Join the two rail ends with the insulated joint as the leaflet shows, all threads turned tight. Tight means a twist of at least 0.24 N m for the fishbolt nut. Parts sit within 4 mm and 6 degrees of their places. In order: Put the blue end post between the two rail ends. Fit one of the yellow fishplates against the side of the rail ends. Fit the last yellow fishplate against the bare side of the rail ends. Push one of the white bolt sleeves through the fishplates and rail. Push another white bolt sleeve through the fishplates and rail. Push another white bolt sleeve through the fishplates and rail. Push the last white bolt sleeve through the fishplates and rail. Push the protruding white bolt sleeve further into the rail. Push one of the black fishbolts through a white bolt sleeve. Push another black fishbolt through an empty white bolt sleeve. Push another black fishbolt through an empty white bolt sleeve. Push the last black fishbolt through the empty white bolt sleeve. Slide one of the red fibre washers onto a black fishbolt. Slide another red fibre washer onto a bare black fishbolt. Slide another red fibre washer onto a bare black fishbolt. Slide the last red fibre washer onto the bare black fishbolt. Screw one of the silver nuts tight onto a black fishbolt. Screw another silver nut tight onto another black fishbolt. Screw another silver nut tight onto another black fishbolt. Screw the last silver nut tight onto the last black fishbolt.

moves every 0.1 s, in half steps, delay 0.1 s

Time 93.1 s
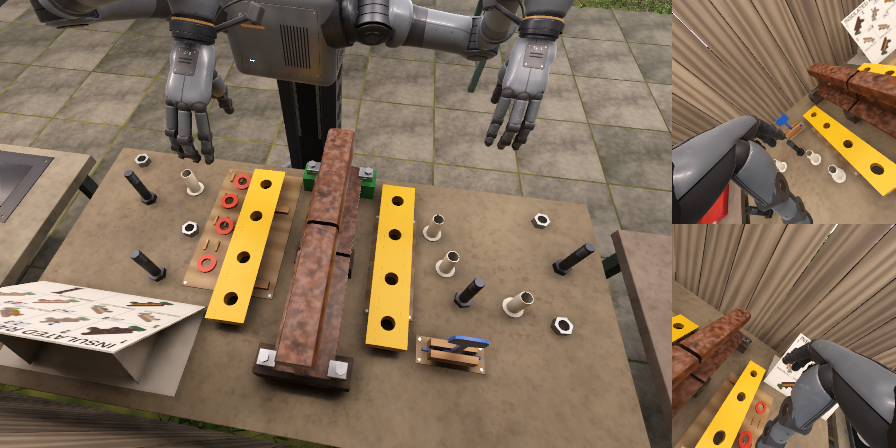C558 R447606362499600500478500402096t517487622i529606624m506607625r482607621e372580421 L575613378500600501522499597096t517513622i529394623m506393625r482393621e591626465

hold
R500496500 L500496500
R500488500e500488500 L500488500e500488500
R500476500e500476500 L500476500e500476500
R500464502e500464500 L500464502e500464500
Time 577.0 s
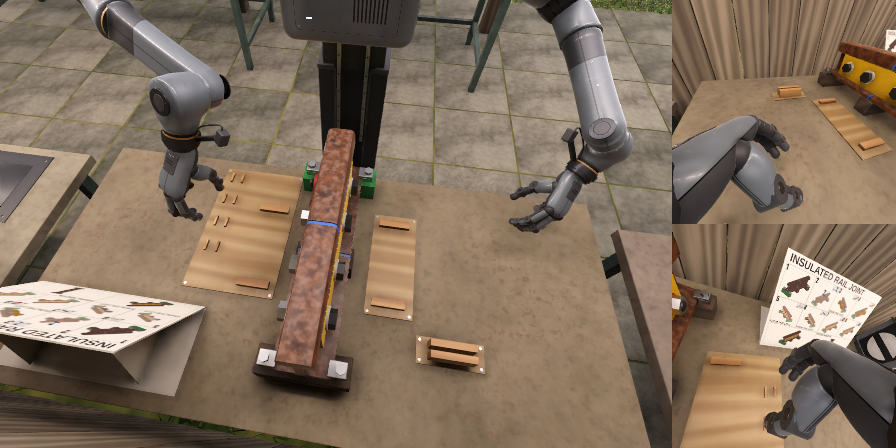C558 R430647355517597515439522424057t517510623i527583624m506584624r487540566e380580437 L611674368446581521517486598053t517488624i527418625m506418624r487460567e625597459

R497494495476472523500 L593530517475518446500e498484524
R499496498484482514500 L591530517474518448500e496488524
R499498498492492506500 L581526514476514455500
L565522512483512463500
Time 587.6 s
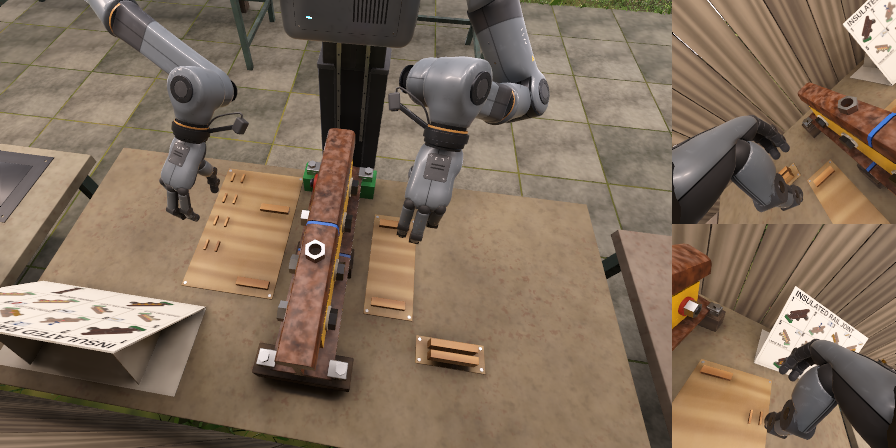C558 R429646354501600500453501412057t517510623i527583624m506584624r487540566e379579441 L534627333501600499526500596051t517487624i527420625m506420625r487460567e599623406

L596524518502486500500
L577520515502488500500
L553514509500492500500
L528508505500496500500
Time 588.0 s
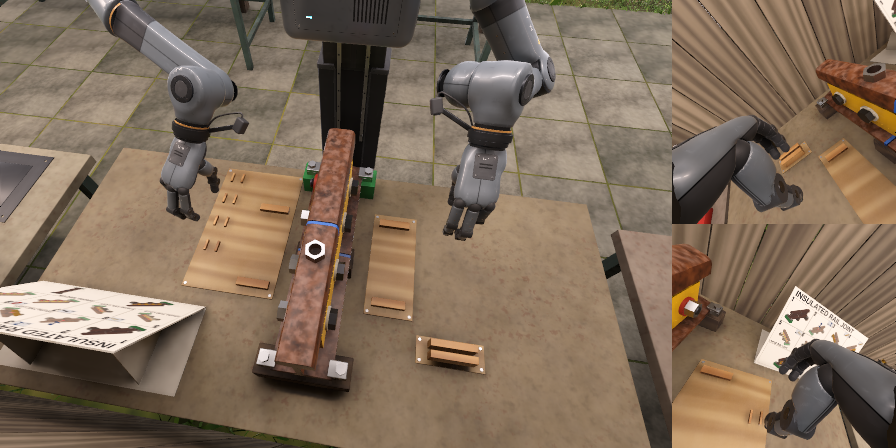C558 R429646354501600500453501412057t517510623i527583624m506584624r487540566e379579441 L554632336500600500516500599051t517487624i527420625m506420625r487460567e609623425

L510504502
hold
hold
hold
L493508502505498503500e501498494
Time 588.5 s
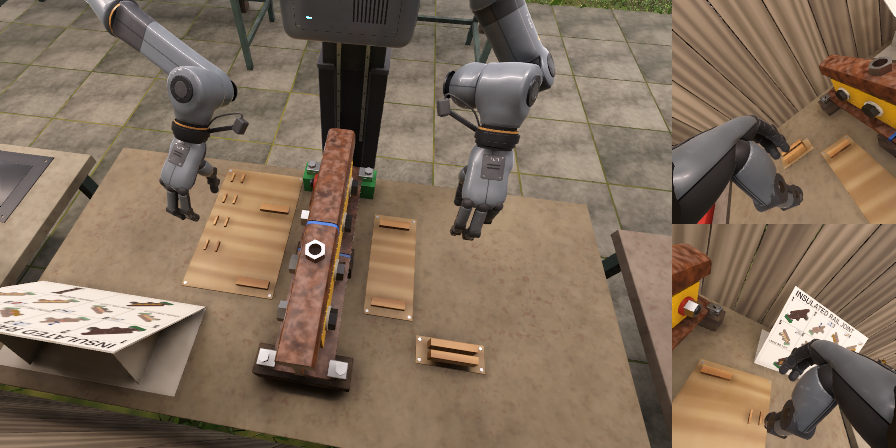C558 R429646354501600500453501412057t517510623i527583624m506584624r487540566e379579441 L555632337500600500516500599051t517487624i527420625m506420625r487460567e609623426

L484522506512496509500e501496490
L473538510523494516500e503496488
L461552517531490522500e502496486
L452564527541484527500e502494484
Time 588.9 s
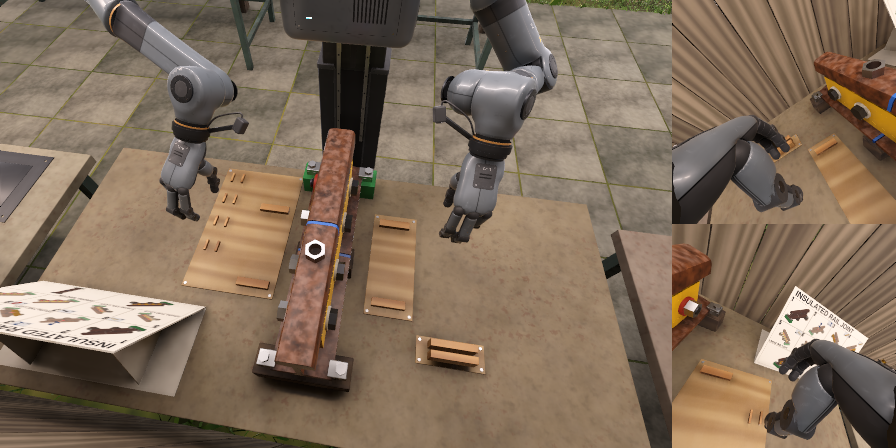C558 R429646354501600500453501412057t517510623i527583624m506584624r487540566e379579441 L549640340489598515512486598051t517487624i527420625m506420625r487460567e609622423

L446570536550478529500e503492482
L443574545560472530500e502490478
L445576554569466528500e502490476
L447572563577460524500e504488474
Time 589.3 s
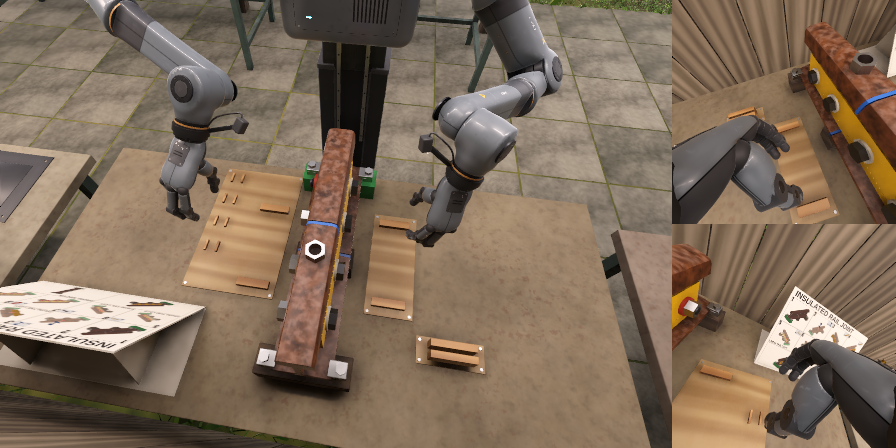C558 R429646354501600500453501412057t517510623i527583624m506584624r487540566e379579441 L538653349466583545502452588051t517487624i527420625m506420625r487460567e610621420

L452564568584456519500e504486474
L459558572590450511500e503484472
L466548570595448501500e503484472
L475538566595446493500e503484472
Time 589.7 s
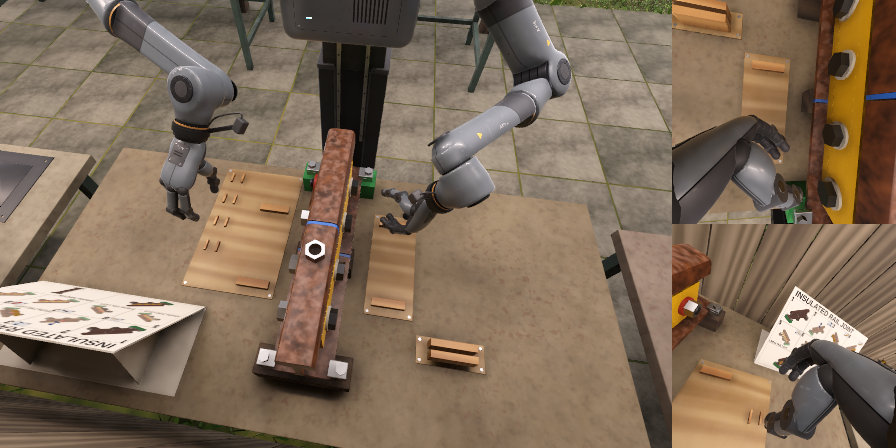C558 R429646354501600500453501412057t517510623i527583624m506584624r487540566e379579441 L527665365438539568486409539051t517487624i527420625m506420625r487460567e610618415

L483528560597448485500e504482474
L489520551596450479500e503482474
L494512540591454476500e503482474
L498506531585458474500e503482478
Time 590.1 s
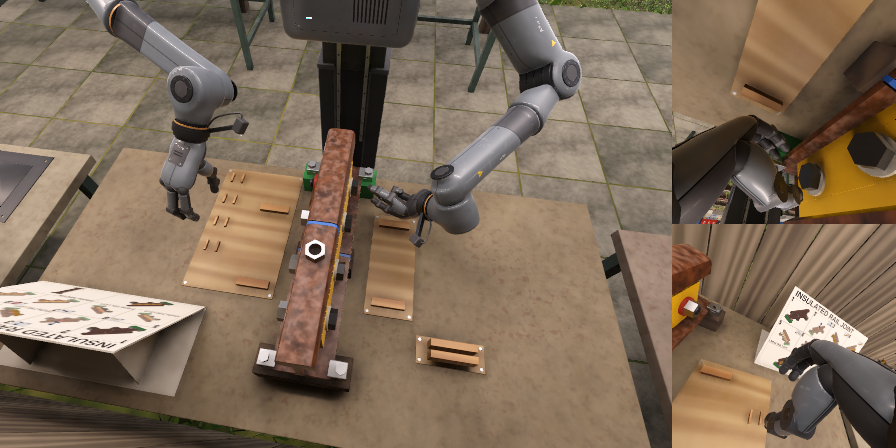C558 R429646354501600500453501412057t517510623i527583624m506584624r487540566e379579441 L523669376416503554474411464051t517487624i527420625m506420625r487460567e611614409

L503502519581462473500e503484480
L505500512574466476500e503484482
L505496505564472477500e502486484
L506496501552478480500e501488488
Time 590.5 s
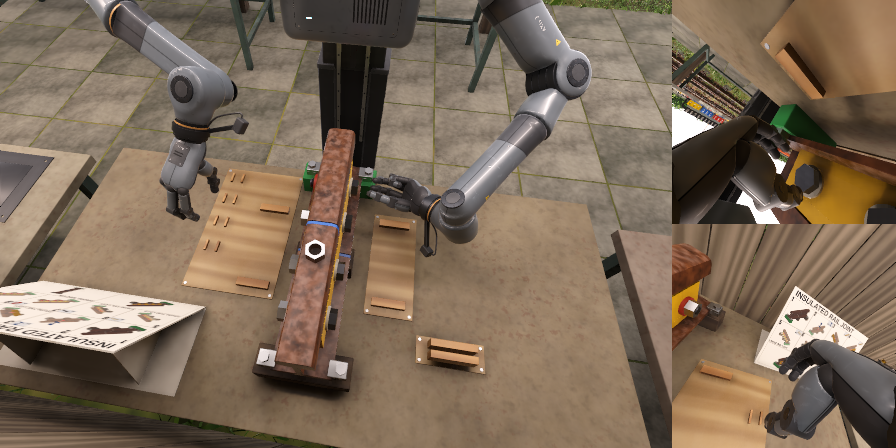C558 R429646354501600500453501412057t517510623i527583624m506584624r487540566e379579441 L523670379404496528477452415051t517487624i527420625m506420625r487460567e612611405

L506496500543484486500
L505496497531488491500e500494492
L502498499520492495500
hold
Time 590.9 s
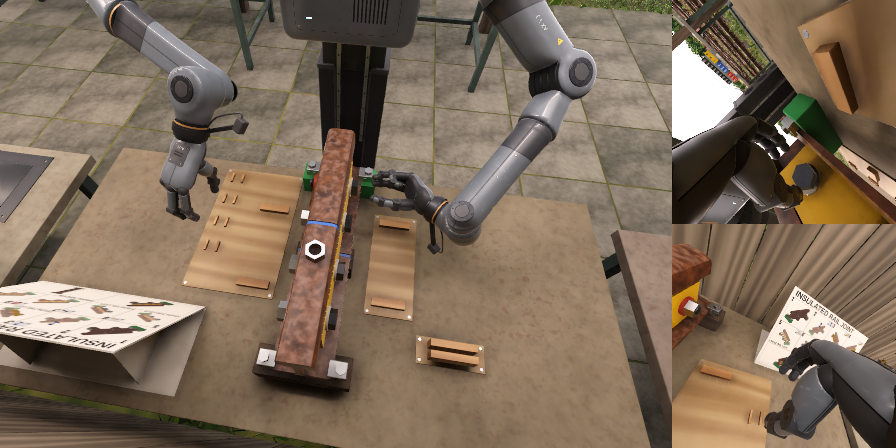C558 R429646354501600500453501412057t517510623i527583624m506584624r487540566e379579441 L524669378401500516485481403051t517487624i527420625m506420625r487460567e612609403

hold
L493502502
L487504503
L483504504
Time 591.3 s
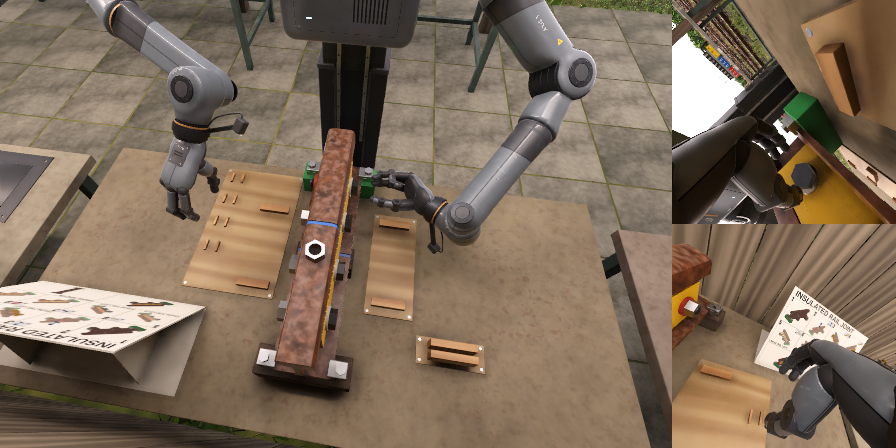C558 R429646354501600500453501412057t517510623i527583624m506584624r487540566e379579441 L523669379401500515485482403051t517487624i527420625m506420625r487460567e611610402

L483504504
hold
hold
hold
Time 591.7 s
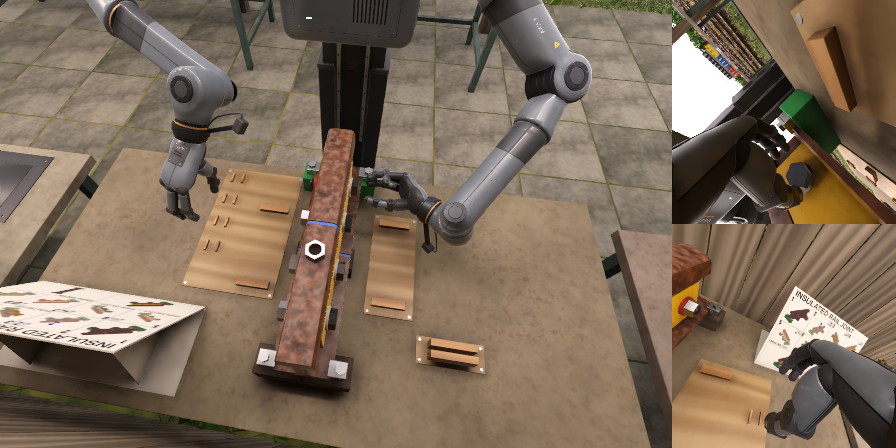C558 R429646354501600500453501412057t517510623i527583624m506584624r487540566e379579441 L520670379401500515485482403051t517487624i527420625m506420625r487460567e610610402

R512496495t500503500i500499500
R528494487t500508500i500497500m500498500r500500499 L500500500
R554488473t500503500i500499500m500500501r500500501e517538449
R578484462t500500501i500499500m500498500e529550425
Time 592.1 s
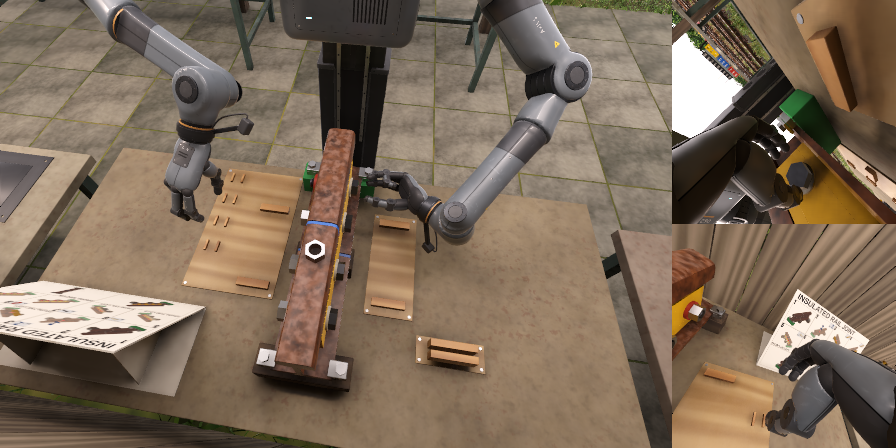C558 R435645351501600500453501412051t517515623i527582624m506583624r487540566e381584436 L520670379401500515485482403051t517487624i527420625m506420625r487460567e610610402

R594480454500502502500r500500501e545556406
R601478451m500498500e556552401
R604476450498502500500t500499500e566540401
R604476450
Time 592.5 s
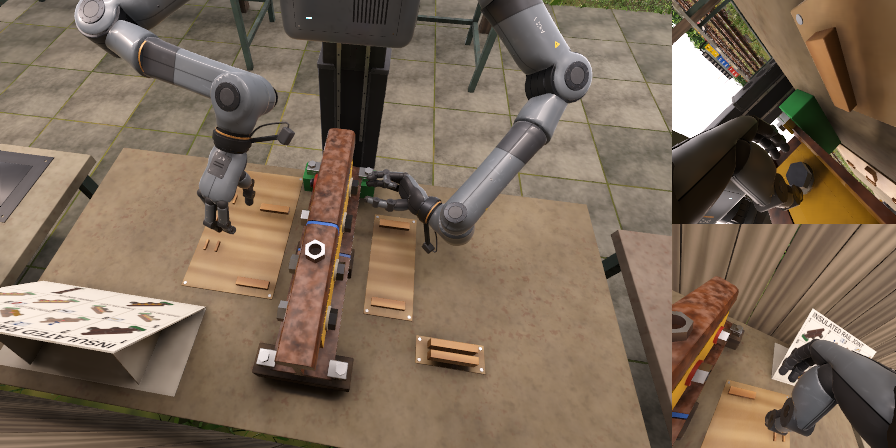C558 R454641342500600500452500412053t517512624i527582624m506582624r487540567e389592420 L520670379401500515485482403051t517487624i527420625m506420625r487460567e610610402

R604476450
R601478451500500500500
R596480454e583502426
R587480458500502500500e576492437
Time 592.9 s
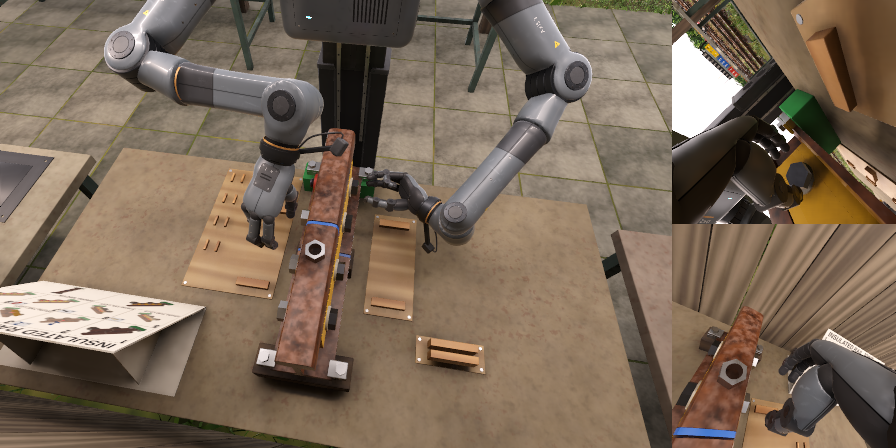C558 R478635330500600500451500413053t516512624i527582624m506582625r487540567e411597397 L520670379401500515485482403051t517487624i527420625m506420625r487460567e610610402

R564484469
R540490481
R516496494 L500500502500500498500
R502498499
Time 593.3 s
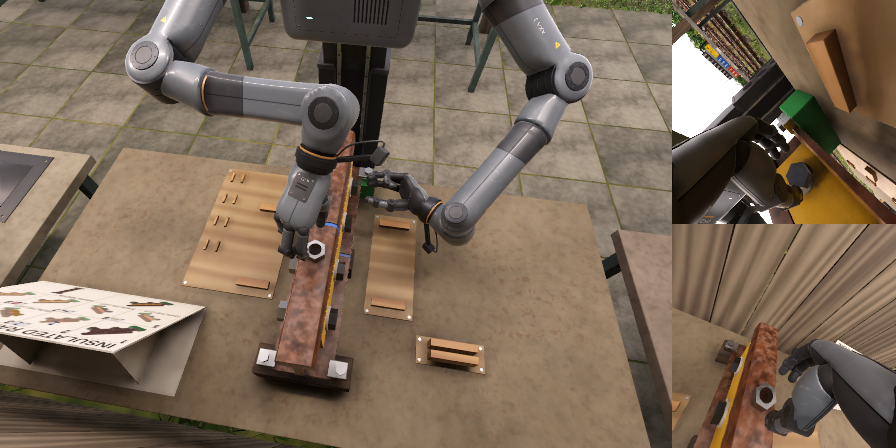C558 R488633325500600500450500413053t516512624i527582624m506582625r487540567e420596391 L521670379401500515485482403051t517487624i527420625m506420625r487460567e610610402

hold
hold
R500508498t500503500i500497500m500497500 L498500500491500502500t500499500
R503520497500498498500t500505500i500495500m500495500 L494500500481502503500t500495500i500502500m500502500r500500499
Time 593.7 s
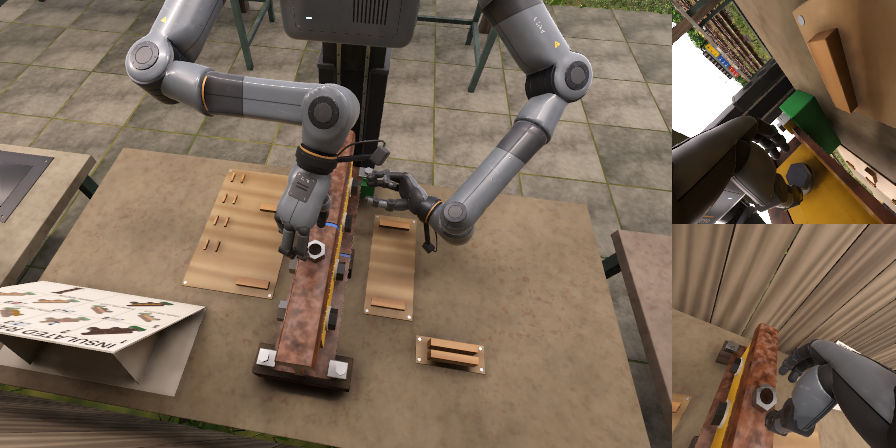C558 R488634325500600500450500413053t517512624i527581624m506581625r487540567e420596391 L520670379401500515485480403050t517487624i527420625m506420625r487460567e611610402

R505534495m500495500 L489500501464500505500t500498500m500501500r500500501
R505540495t500504500i500495500m500495500 L487500503450500508500t500496500i500502500m500502500r500500499
R503534497t500504500i500495500m500495500 L487500503450500508500t500501500m500501500r500500501
R504526499t500504500i500495500m500495500 L487498501457500508500m500500499
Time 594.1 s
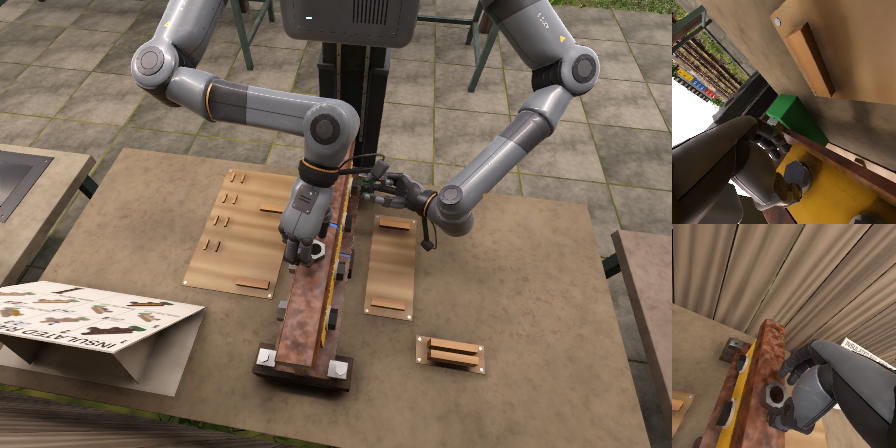C558 R489640324501600500451501413043t517517624i526576624m506576625r487540567e421599391 L518670379401500516486454412046t517484624i526422625m506422625r487460566e613608404

R502514499t500504500i500496500m500495500 L483498502470500505500m500499500
Rt500504500i500496500m500495500 L476500504483500502500m500499500
Rt500504500i500496500m500495500 L476500504
Rt500499500i500496500m500500499 L479500503
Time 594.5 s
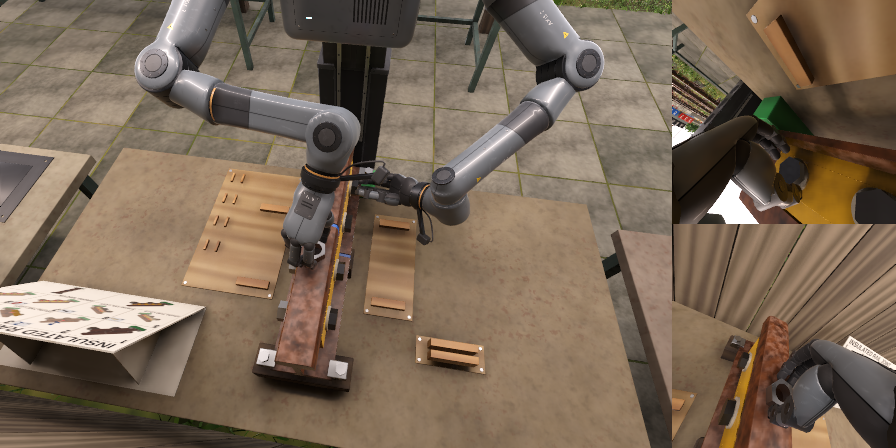C558 R489643324501600500451500413034t517520624i526571625m506570625r487540567e422600392 L514670380401500516488438423047t517485624i526422625m506421625r487460567e616607407

Rt501506499i500498500m500497499r500500499 L487500503
R500498500t502519495i499493498m500492497r500500497
R500490500t503531490i499488496m500486495
R500480500t503533489i499485495m500485494r500500497
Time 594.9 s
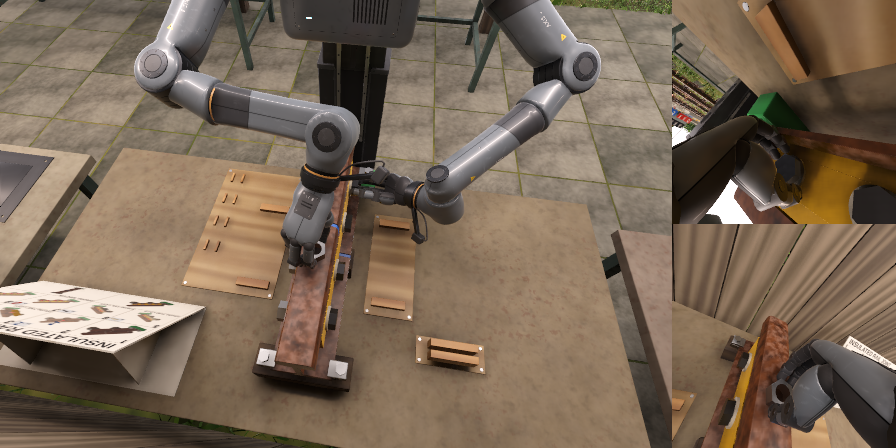C558 R489643324501600500451501413031t517522623i526570625m506569624r487541565e422600392 L512670380401500516488438422047t517485624i526422625m506421625r487460567e615608406

R500466500i499484496m500484494r500500497e498484493
R500458500m500483494r500500497e498480491
R500464502r500500497
R501474502r500500497
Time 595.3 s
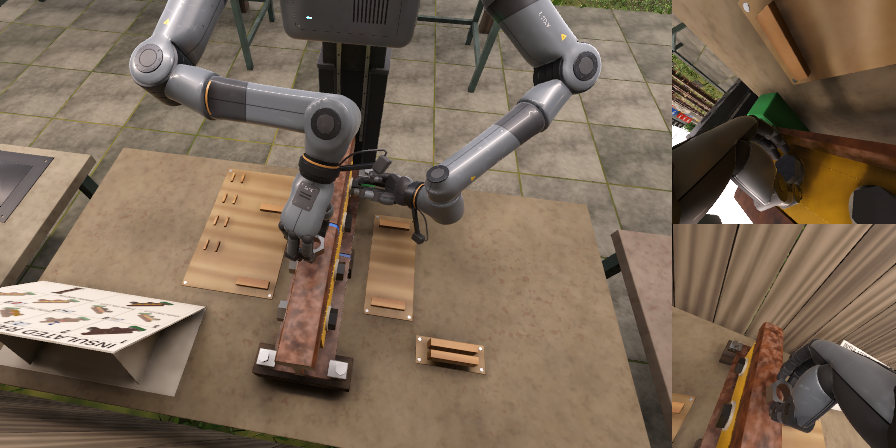C558 R489636324501600500451500413030t516523623i526570625m506569624r487541562e421597390 L512670380401500516488438422047t517485624i526422625m506421625r487460567e615608406

R500486500
Rr500501497
hold
hold
R500498500r500501499 L500498500
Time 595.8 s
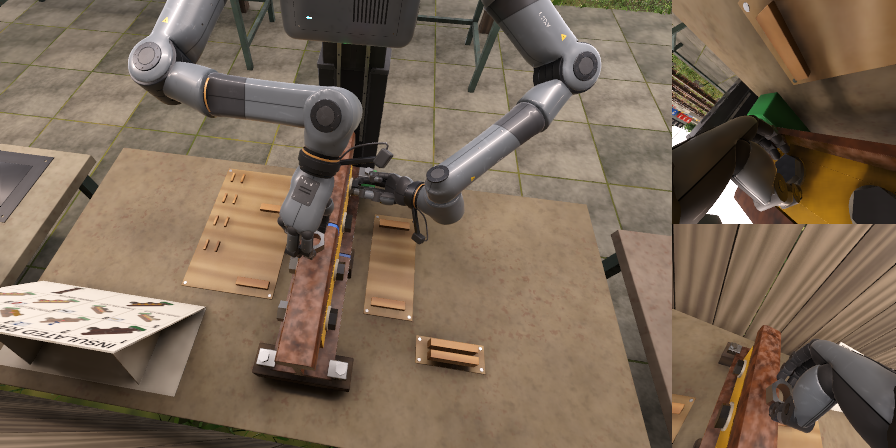C558 R489633324501600500451500413030t516523623i526569625m506569625r487541558e421596390 L512670380401500516488438422047t517485624i526422625m506421625r487460567e615608406

R500496500e499504498 Le505502497
Re499510496 Le509508498
Re500518494 Le510514501
Re500520494 Le512516501
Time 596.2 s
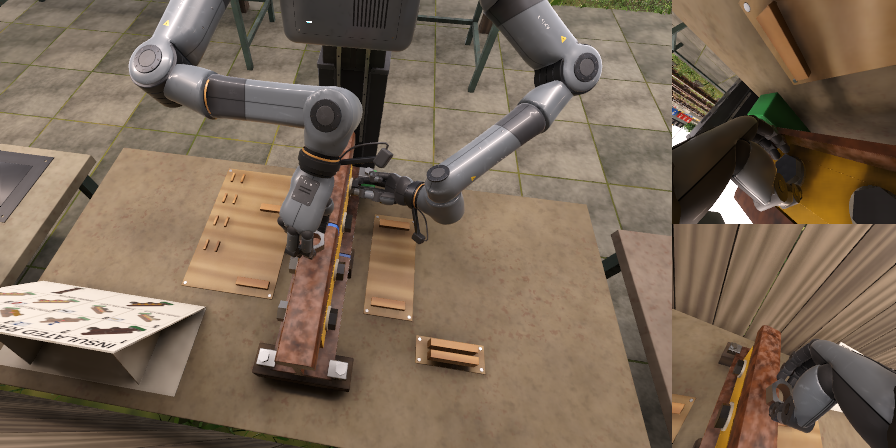C558 R489633324501600500451501413030t516523623i526569625m506569625r487542557e421597389 L512670380401500516488438422047t517485624i526422625m506421625r487460567e615609406

Re500522494 Le513518499
R500498502e501522494 Le511516499
R500500502e501520496 Le508514500
Re501514496 L500500500e506512501
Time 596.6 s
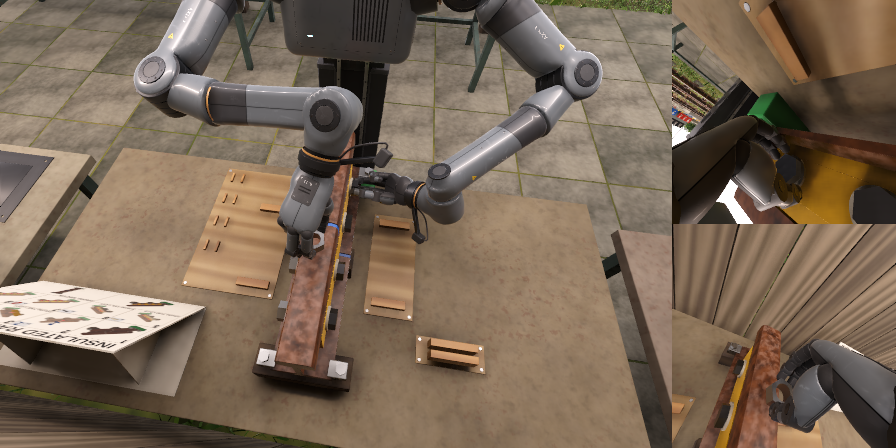C558 R489633324501600500451501413030t516523623i526569625m506569625r487542557e421602388 L512670380401500515488438422047t517485624i526422625m506421625r487460567e618612406

L500502502e504508501
hold
hold
hold
hold
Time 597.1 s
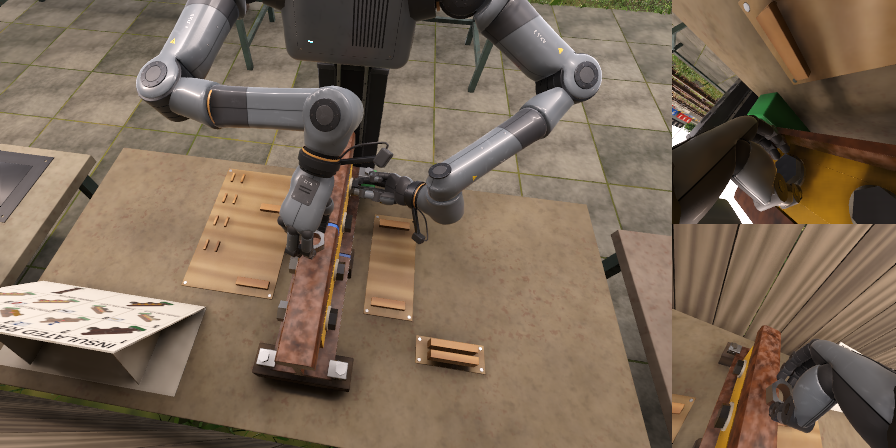C558 R489633324501600500451500413030t516523623i526569625m506569625r487542557e422604388 L512670380401500516488438422047t517485624i526422625m506421625r487460567e619614406

R498498508496494499500 L498500500t500495500i500505500m500505500
R494494515491484496500
R487490528484472490500 L498498500t500495500i499506500m500505500
R480484538477462486500 Lt500495500i499506500m500505500
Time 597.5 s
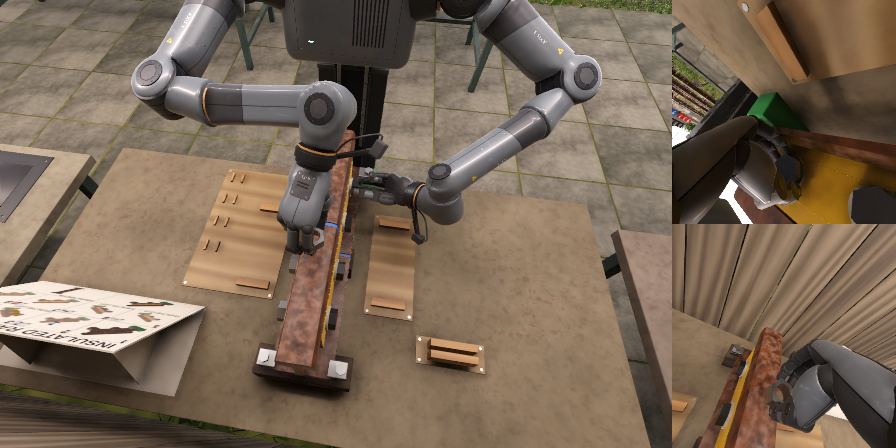C558 R489632326503600496458497409030t516523623i526569625m506569625r487542557e419605389 L512670380401500516488438422039t517481624i526426625m506425625r487460567e619614406

R478482546471452482500 Lt500495500i499506500m500505500
R479482550470448482500e398500600 Li500501500m500505500
R479482550470448482500e403490612 Lt500501500m500502500
R479482550470448480500e413482622 Lt501488497i499508498m500505498r500500498
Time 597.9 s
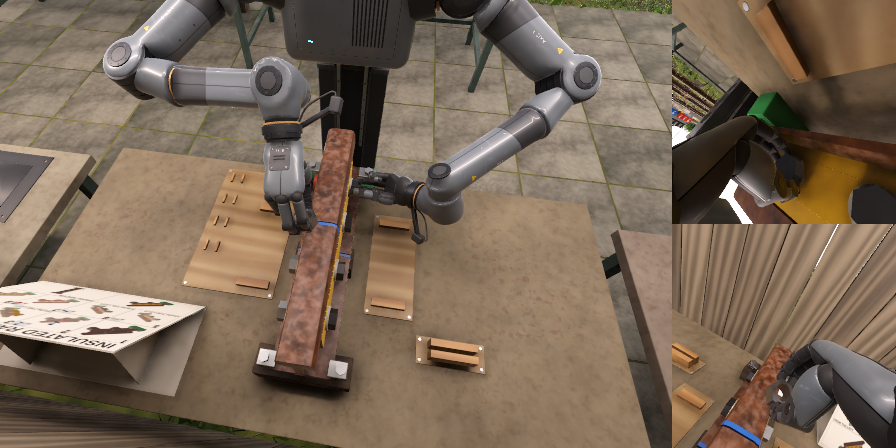C558 R485629335520596479491481402030t516523623i526569625m506569625r487542557e399606406 L512670380401500516488438422034t517479624i526428625m506429625r487460567e619614406

R477484550471448478500 Lt502476493i499515496m500511496r500500497
R475488551471448478500 Lt503466489i498519495m500516494
R471496557470448472500 Lt503468489r500500497
R470508560473450466500 Lm500517493r500500497
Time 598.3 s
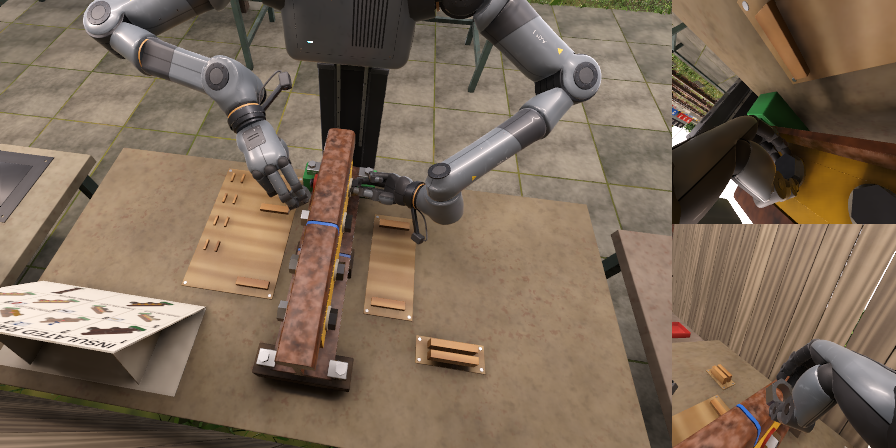C558 R480625347548583471525456414030t516523623i526569625m506569625r487542557e381599439 L512670380401500516488438422031t516476623i526430625m506429625r487460564e619614406

R467526566481458460500 Lt505469489r500500497
R464542567489466454500 Lr500500497
R462562569501478449500
R462576567512488445500 Lr500500497
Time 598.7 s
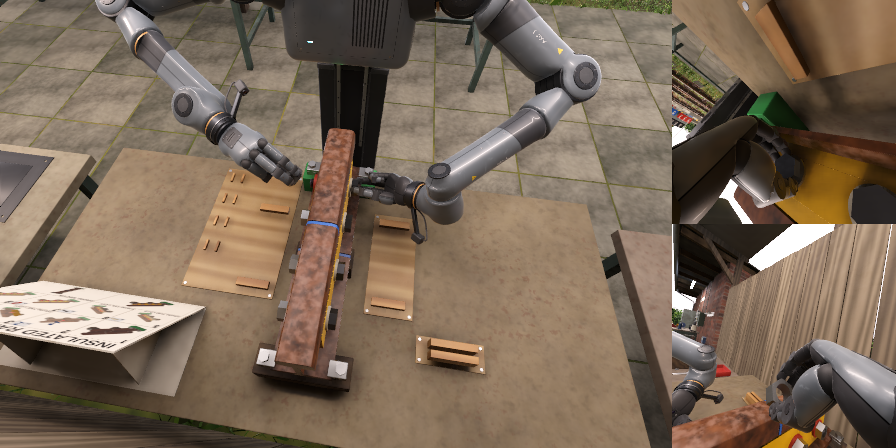C558 R475631360574563479530440426030t516523623i526569625m506569625r487542557e380600456 L512670380401500516487438422030t515476623i526430625m506429625r487460561e619614406

R466590561525498444500
R467598558532506446500
R469602556536510449500 Lt506469489r500499498
R473600557535510451500
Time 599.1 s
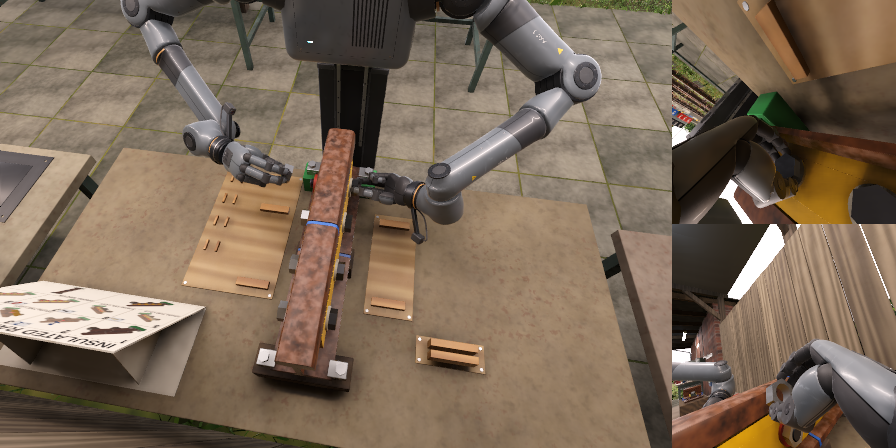C558 R469648374594532487507446416030t516523623i526569625m506569624r487542557e385609469 L512670380401500516487438422030t515476623i526430625m506429625r487460558e619614406

R476590552534510457500
R480578545528508462500 Lr500498499
R490560532521506472500
R500544523515504481500
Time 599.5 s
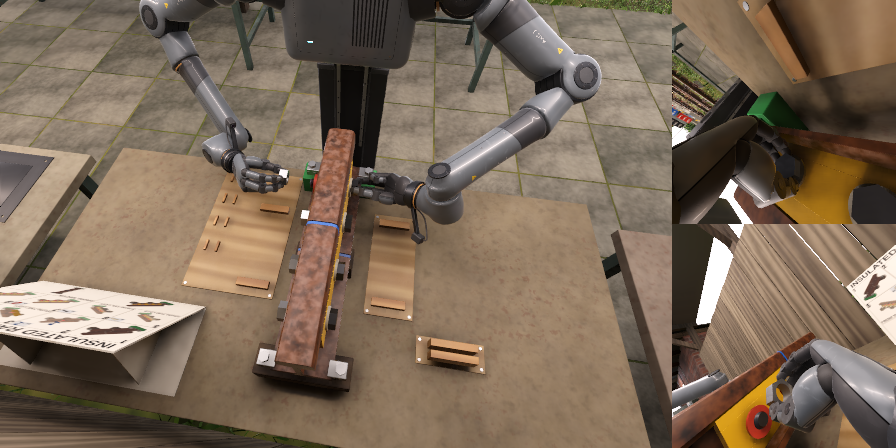C558 R464666385599505485487468406030t516523623i526569625m506569624r487542557e391617475 L512670380401500516488438422030t516476623i526430625m506429625r487458556e619614406

R512526511509502490500
R520516503505500495500t505531490i499484495m500484494r500501499
R515506498
hold
